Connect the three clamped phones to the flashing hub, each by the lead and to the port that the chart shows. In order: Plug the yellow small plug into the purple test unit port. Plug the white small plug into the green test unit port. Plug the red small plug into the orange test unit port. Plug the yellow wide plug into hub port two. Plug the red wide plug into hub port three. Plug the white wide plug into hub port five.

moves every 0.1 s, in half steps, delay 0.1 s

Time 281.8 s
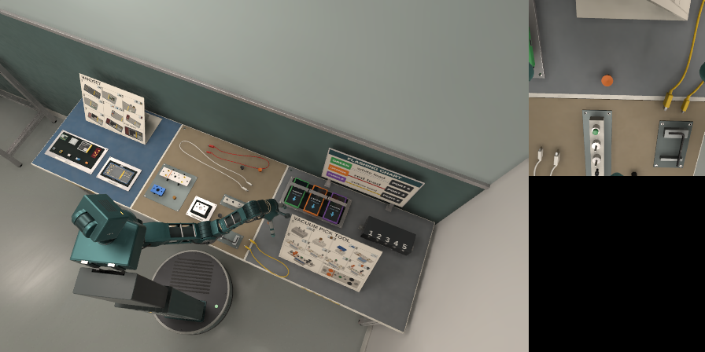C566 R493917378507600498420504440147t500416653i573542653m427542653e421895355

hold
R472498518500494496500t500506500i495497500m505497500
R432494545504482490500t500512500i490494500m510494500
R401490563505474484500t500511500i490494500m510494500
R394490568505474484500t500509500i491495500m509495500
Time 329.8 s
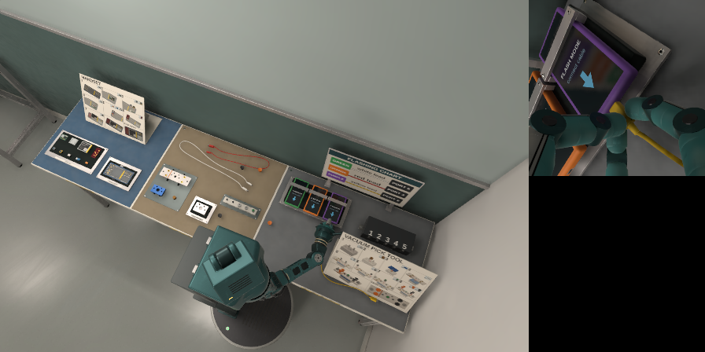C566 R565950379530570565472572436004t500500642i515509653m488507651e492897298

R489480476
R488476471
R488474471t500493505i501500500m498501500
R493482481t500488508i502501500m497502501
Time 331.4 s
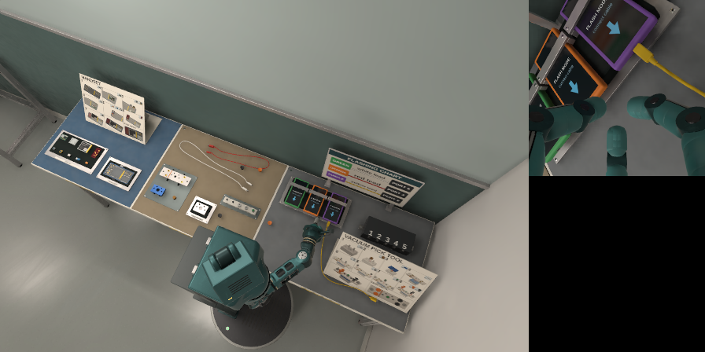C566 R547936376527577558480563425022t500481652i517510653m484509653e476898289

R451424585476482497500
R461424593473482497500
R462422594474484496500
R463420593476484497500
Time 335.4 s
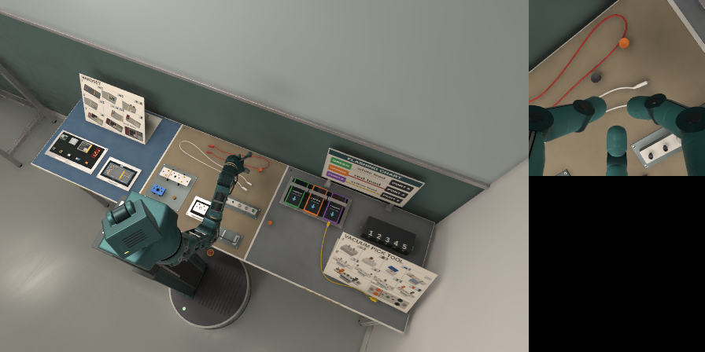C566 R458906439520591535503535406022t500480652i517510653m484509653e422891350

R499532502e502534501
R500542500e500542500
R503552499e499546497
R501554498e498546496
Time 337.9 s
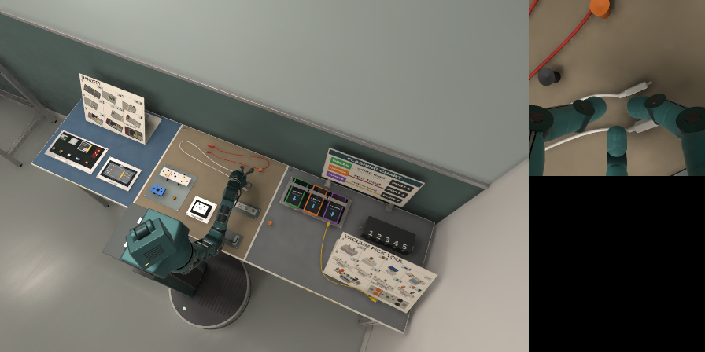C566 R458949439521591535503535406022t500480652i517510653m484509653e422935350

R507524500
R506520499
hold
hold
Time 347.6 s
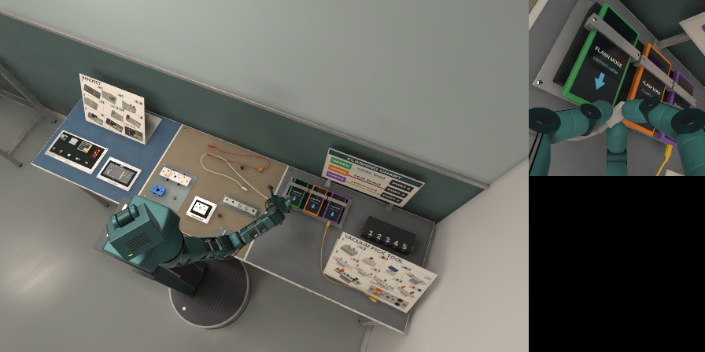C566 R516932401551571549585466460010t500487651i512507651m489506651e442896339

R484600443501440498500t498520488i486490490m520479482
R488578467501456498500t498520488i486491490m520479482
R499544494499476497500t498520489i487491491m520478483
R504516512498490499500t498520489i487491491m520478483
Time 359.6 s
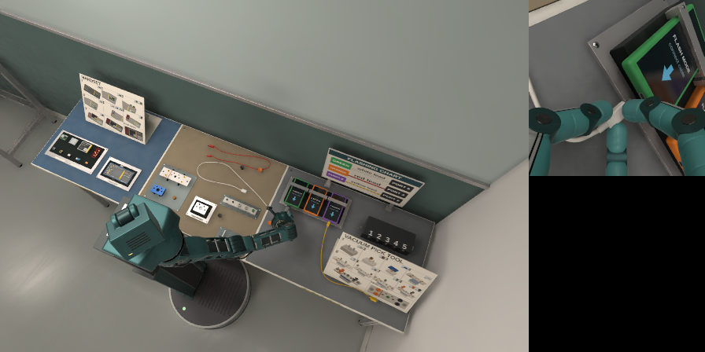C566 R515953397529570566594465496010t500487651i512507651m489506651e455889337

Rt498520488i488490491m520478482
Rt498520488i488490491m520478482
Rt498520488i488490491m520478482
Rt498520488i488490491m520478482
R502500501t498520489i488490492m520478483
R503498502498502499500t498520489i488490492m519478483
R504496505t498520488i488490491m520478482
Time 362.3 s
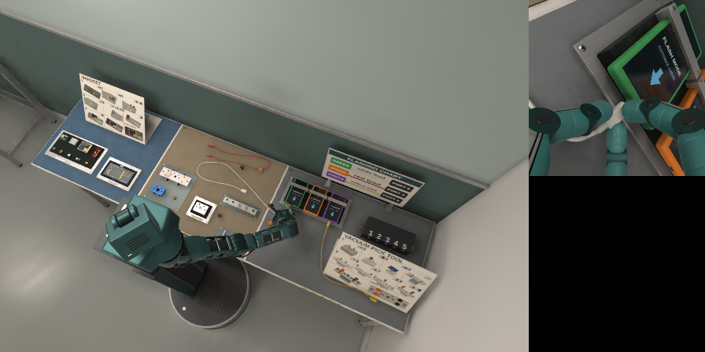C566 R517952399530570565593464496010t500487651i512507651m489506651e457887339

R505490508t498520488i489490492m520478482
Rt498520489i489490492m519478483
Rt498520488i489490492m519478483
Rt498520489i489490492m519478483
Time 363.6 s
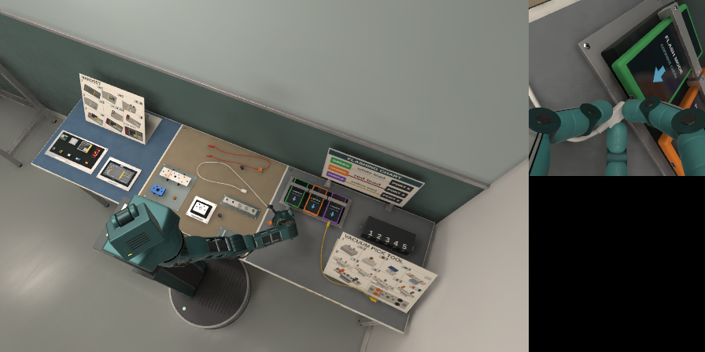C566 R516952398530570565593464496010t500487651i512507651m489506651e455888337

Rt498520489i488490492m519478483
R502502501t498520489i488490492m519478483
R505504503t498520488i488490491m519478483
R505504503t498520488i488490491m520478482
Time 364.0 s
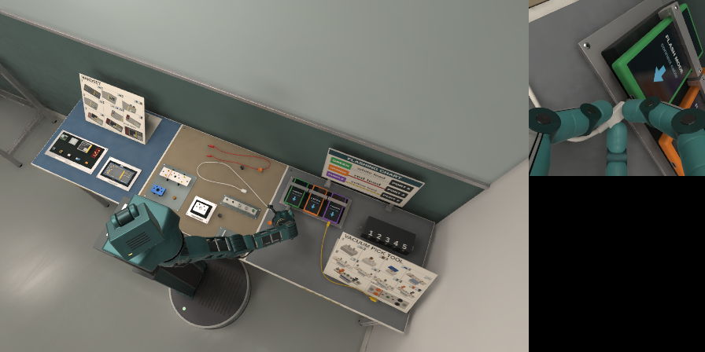C566 R516952398530570565593464496010t500487651i512507651m489506651e455888337

R504500505t498520488i488490491m520478482
R501498506t498520488i488490491m519478483
R501498506500502500500t498520488i488490491m519478483
R501498506t498520488i488490491m519478483
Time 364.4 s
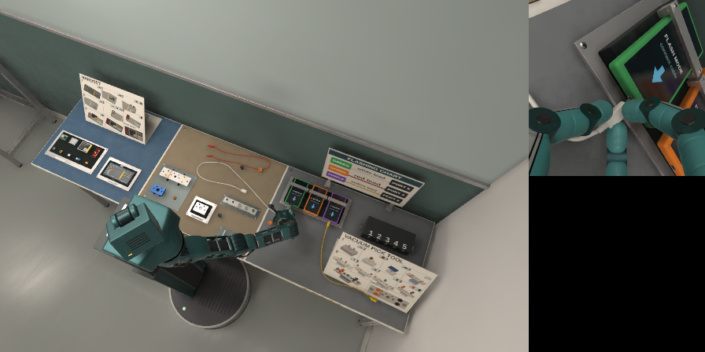C566 R517952399530570565593464495010t500487651i512507651m489506651e457887338

R503498507t498520489i488490492m519478483
Rt498520489i488490492m519478483
Rt498520489i488490492m519478483
Rt498520488i488490491m520478482
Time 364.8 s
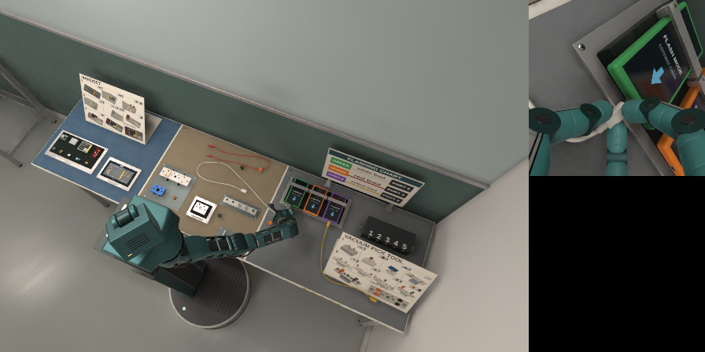C566 R517952399530570565593464495010t500487651i512507651m489506651e457887339

Rt498520488i489490491m520478482
Rt498520488i489490491m520478482
Rt498520489i489490492m519478483
R504498505t498520488i488490492m519478483
R503496507t498520488i489490492m519478483
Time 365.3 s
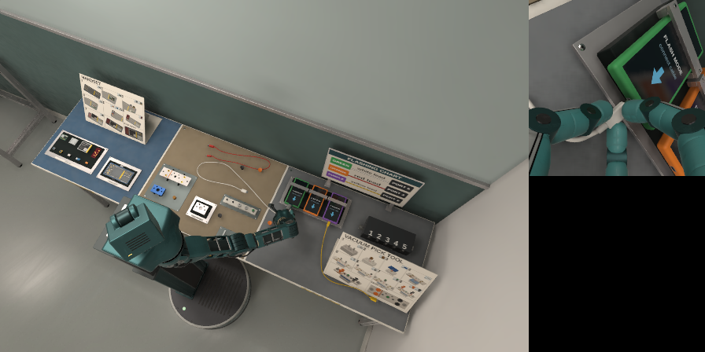C566 R517952399530570565593464495010t500487651i512507651m489506651e457887339

R503494507t498520488i489490492m520478482
R505492508t498520489i489490492m520478483
R505490508t498520488i489490492m519478483
R505488508t498520488i489490492m519478483
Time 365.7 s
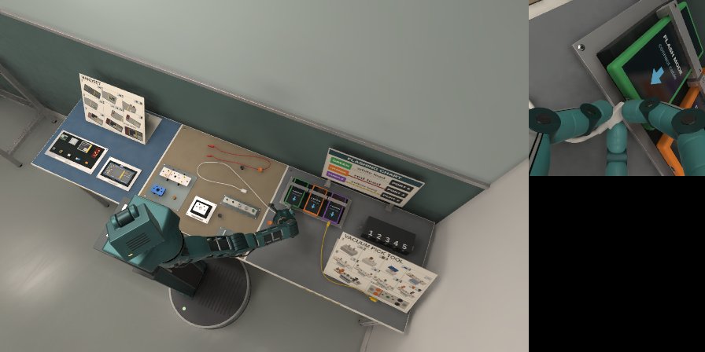C566 R517952399530570564593465495010t500487651i512507651m489506651e457887339

Rt498520488i489490492m519478483
Rt498520488i491491493m519478483
Rt497520488i500496499m519477482
Rt497525484i500497500m523475478
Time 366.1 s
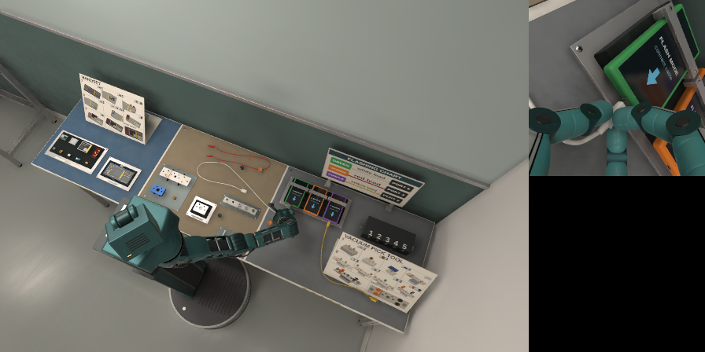C566 R517951399530570564593464495004t500487651i504502646m489506651e457887339

Rt497531477i492492494m531472467
R506496509t497532476i491492494m532471465
R507496511t497530478i492492495m533471465
R508498514t497528480i493493495m529472469
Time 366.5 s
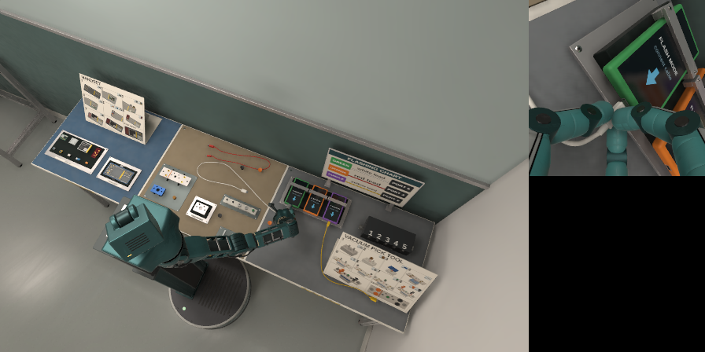C566 R517951400530570565593465495003t500487651i504502646m489506651e457887339

R508498517t497528480i494493496m529471469
R509498520t497529480i495494497m530471468
R512500522t497529480i496494498m531470466
R511500524t497529480i497495499m530470467
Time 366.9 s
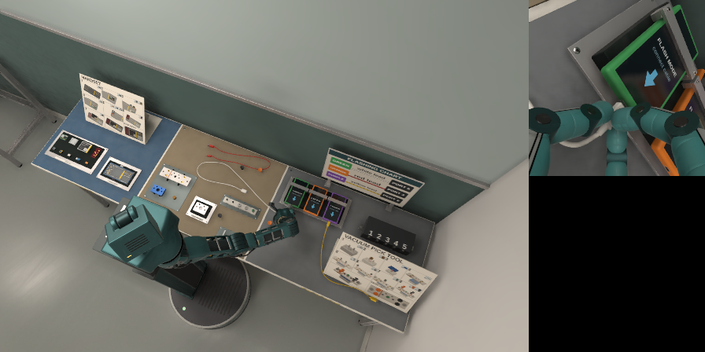C566 R518951400530570565593465495003t500487651i503502646m489506651e458886340

R510500518t500527482i479488481m534480470
R510500518
hold
Ri483490485
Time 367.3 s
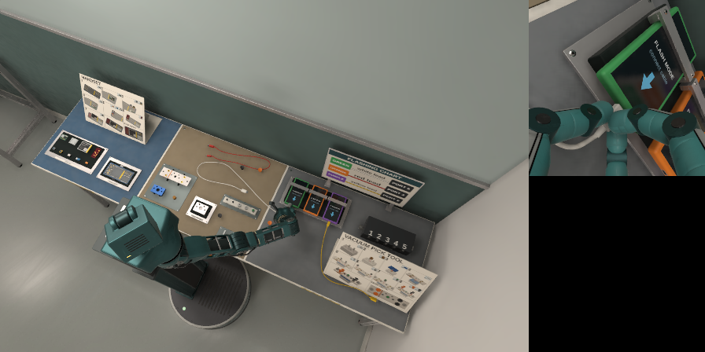C566 R518951401530570565593465495001t500487651i501500644m489506651e459885340

hold
R506502509i484491487
R502502501t500525484i486492488m532481473
R501502498t500512494i493496495m516490490
R499502497t500499500i501500500m501500500
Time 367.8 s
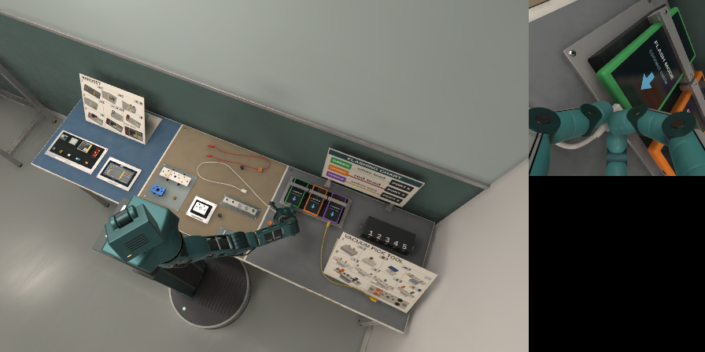C566 R518950401530570565593464495001t500487651i500500644m489506651e458886340

R499498494m499500500
R495494490t500499499i502501500
R492490483t500500499m500500499
R490484478
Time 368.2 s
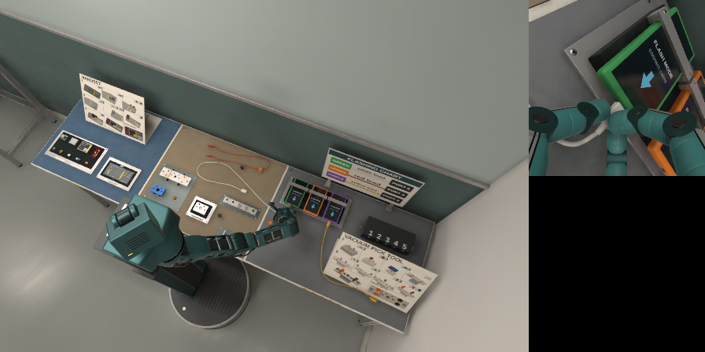C566 R518950400531570565593464495004t500485651i501500644m487508652e457887339

R488476474
R486472470t500499501i506503504m498501501
R489478476t500498501i509505506
Ri510506507m497502501
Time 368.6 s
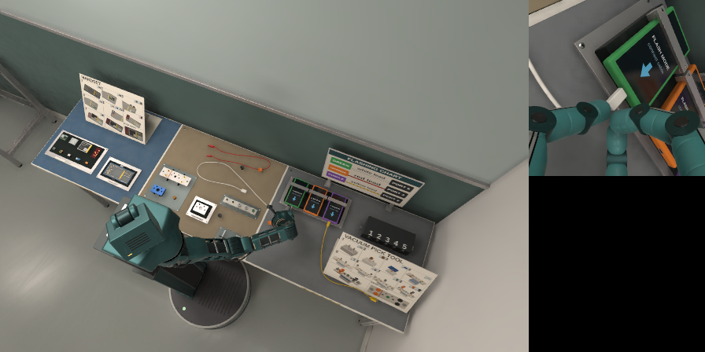C566 R515945395531570565593464495005t500485651i503502644m487507651e452891335

Rt500498501i508505505
Ri506503503
hold
hold
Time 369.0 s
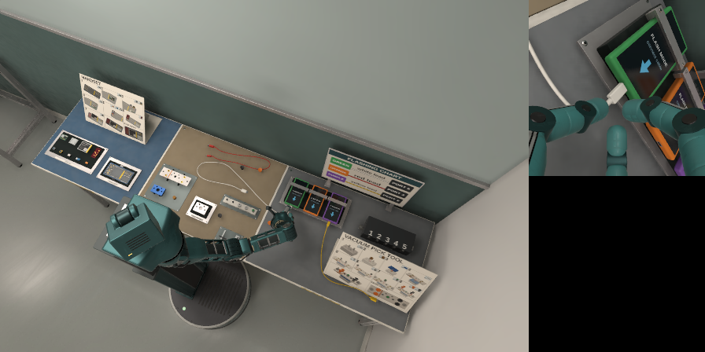C566 R515944393531570565593464495017t500482652i513508651m484509652e451892334

R494482499499510506500
R487462499497520512500t500497500i504502500m497502500
R477446507497532517500t500491500i508505500m493504500
R468440520496542521500t500489500i510506500m491505500
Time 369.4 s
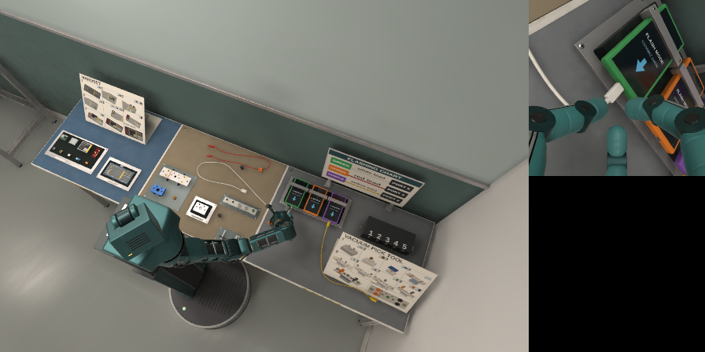C566 R513940393532572562594468488020t500481652i515509652m484509652e449893334

R459436550495554527500
R453438579493564533500
R450442599494568536500
R453448605494566536500
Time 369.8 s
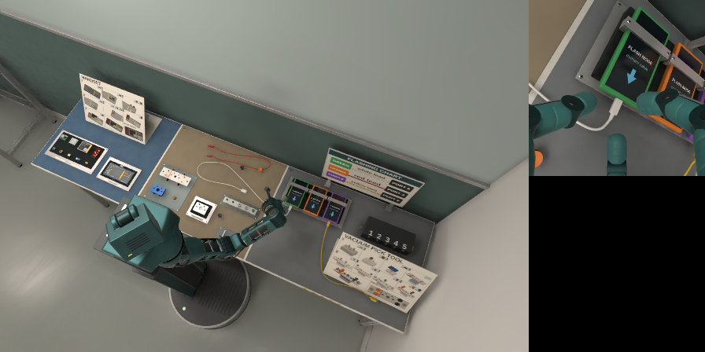C566 R505927402538581545587484454041t500471652i525514652m475514652e443895339

R455450606492566535500
R454450603493566533500
R452450602495566535500
R453450605495566535500
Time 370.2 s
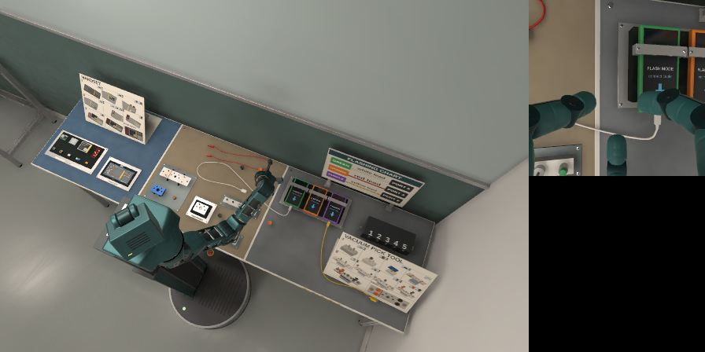C566 R495917425532592522557499418042t500471652i525515652m475514652e443889355

R453450605493566533500
R454450603493566533500
R456450605493566533500
R459452595494560532500
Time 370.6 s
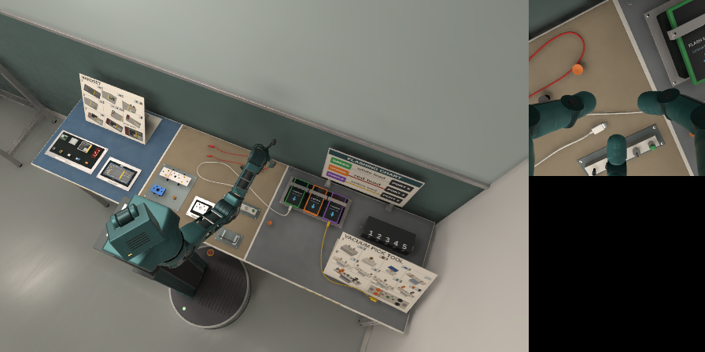C566 R485906447514599505511503401042t500471652i525515652m475514652e444873375

R473468559497538520500
hold
R501500498
hold
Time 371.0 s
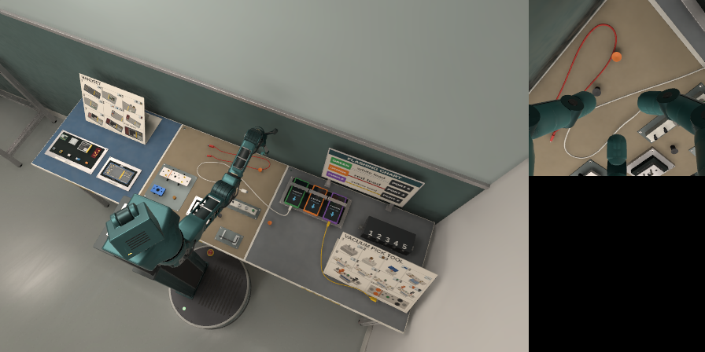C566 R478900460500600499482499402042t500471652i525515652m475514652e444858387

hold
hold
R500502500500502500500
R500504500
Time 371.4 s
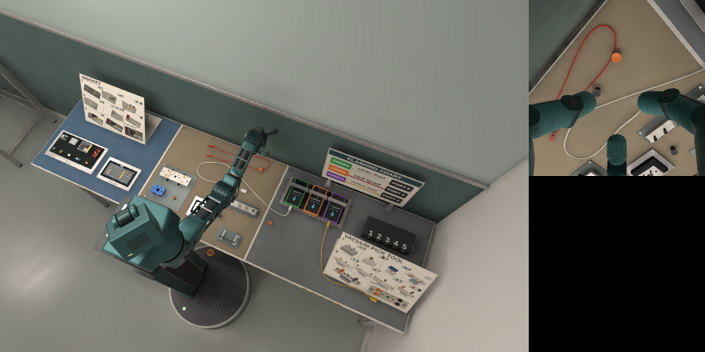C566 R479900460500600500482500402042t500471652i525515652m475514652e445858387

R499510497e500512500
R499522497e500524500
R501534498e500534500
R502542501e500538500
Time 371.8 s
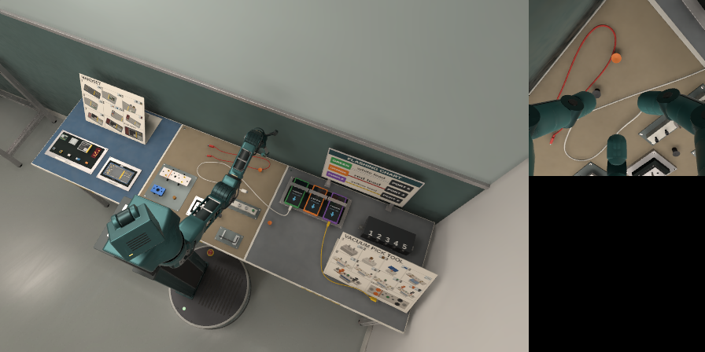C566 R479902460500600500481500402042t500471652i525515652m475514652e444861386

R500550500e501544498
R500546500e500544500
R500544500e500544500
R500544500e500544500
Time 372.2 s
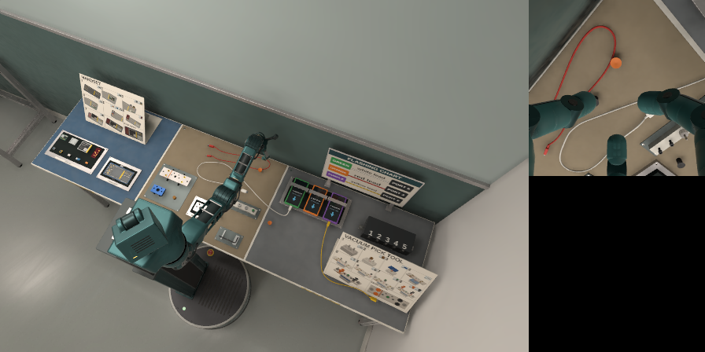C566 R479912460500600500482500402042t500471652i525515652m475514652e444870386

R498546499e500544500
R498540499e500542500
R500540500e500540500
R500538500e500540500
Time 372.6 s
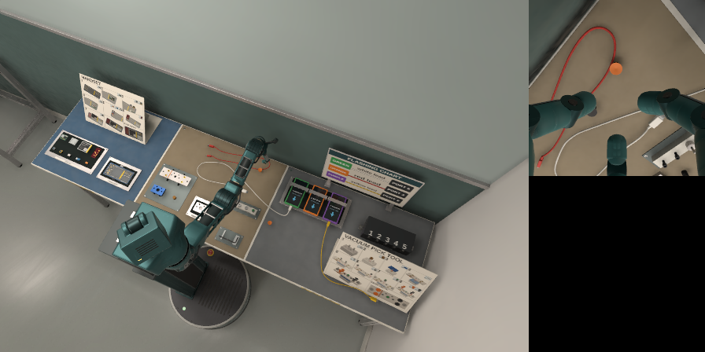C566 R479922460500600500482500402042t500471652i525515652m475514652e444879386

R500540500e500540500
R500538500e500540500
R500540500e500540500
R500538500e500540500
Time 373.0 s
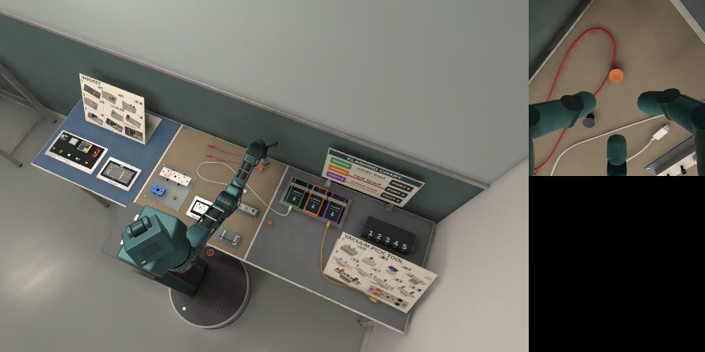C566 R479930460500600500482500402042t500471652i525515652m475514652e444888386

R500538500e500540500
R500538500e500540500
R501540498e500542500
R501542498e500542500
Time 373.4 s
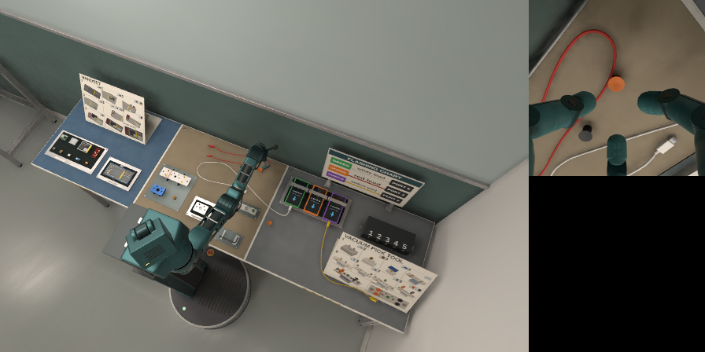C566 R479939460500600500482500402042t500471652i525515652m475514652e444896386

R500540500e500540500
R500532500e502538501
R498520499e502530501
R498508499e502514501
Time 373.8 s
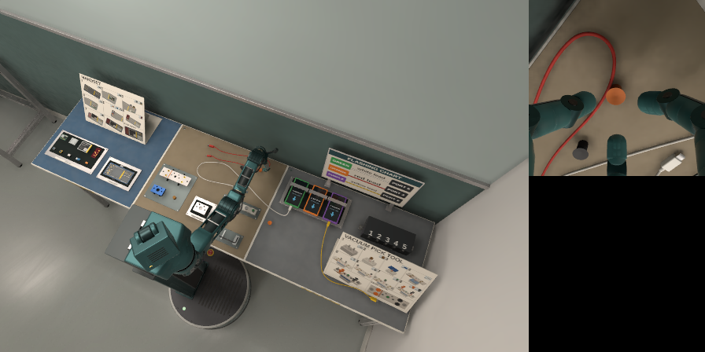C566 R479947460500600500482500402042t500471652i525515652m475514652e444905386

R500502500
hold
hold
hold
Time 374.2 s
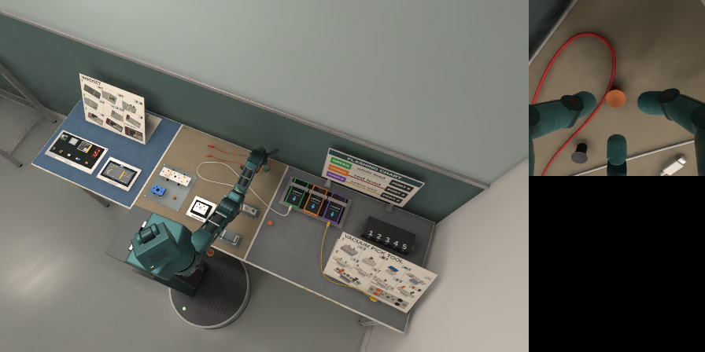C566 R479948460500600500482500402042t500471652i525515652m475514652e444907387

R499528502
R497550501
R497548501500498500500
R499528502
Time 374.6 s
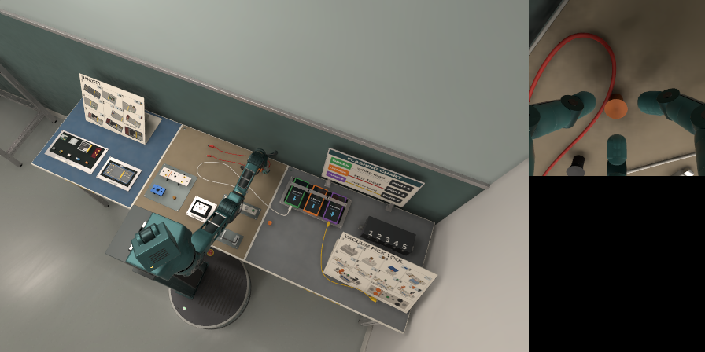C566 R479955460500600500482500402042t500471652i525515652m475514652e444908386

R500518500
R500512500
hold
hold
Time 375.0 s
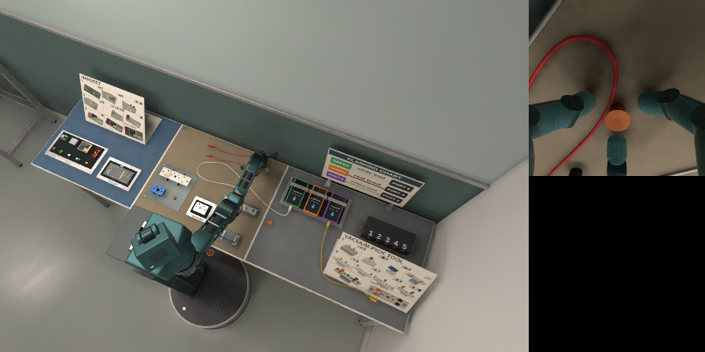C566 R479958460500600500482500402042t500471652i525515652m475514652e444909385

Rt500502500i499499500m502499500
R501502498t500504500i497498500m504498500
Rt500504500
R500500500t500504500i497498500m504498500
Rt500504500i497498500m504498500
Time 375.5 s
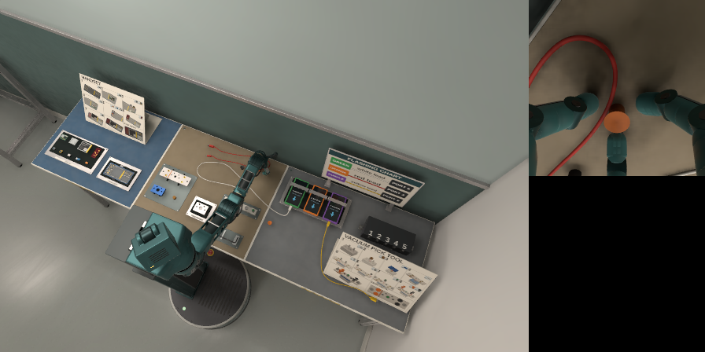C566 R479959460500600500482500402036t500474652i523513652m478513652e444909385

Rt500504500i497498500m504498500
Rt500504500i497498500m504498500
Rt500504500i497498500m504498500
Rt500504500i497498500m504498500
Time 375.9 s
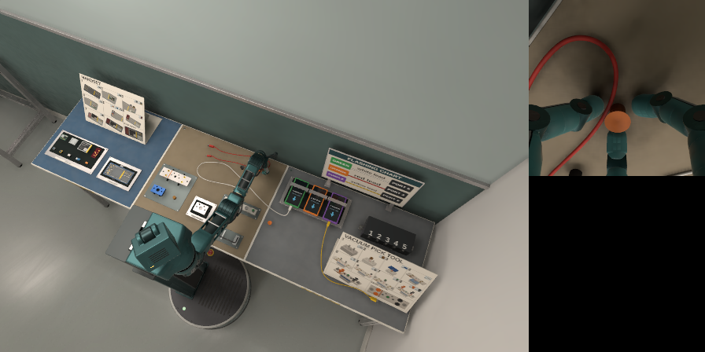C566 R479958460500600500482500402027t500479652i520512652m482510652e444909385

Rt500504500i497498500m504498500
Rt500504500i497498500m504498500
Rt500504500i497498500m504498500
Rt500504500i497498500m504498500
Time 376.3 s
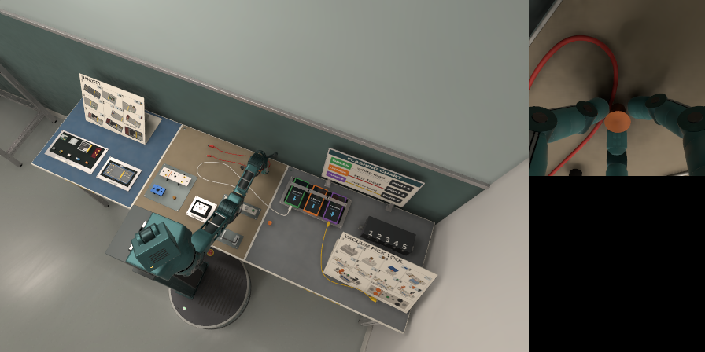C566 R479958460500600500482500402017t500484652i517510652m486508652e444909385

Rt500504500i496498500m504497500
Rt500500501m501500500
Rt500502499i497498499m504498498
Rt500506497i493496496m508495495
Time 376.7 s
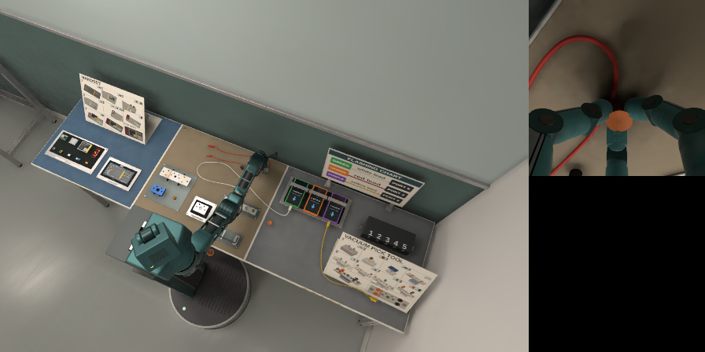C566 R479958460500600500482500402012t500486653i514508653m488507653e444909385

Rt500507496m509495495
Ri493496496
hold
hold
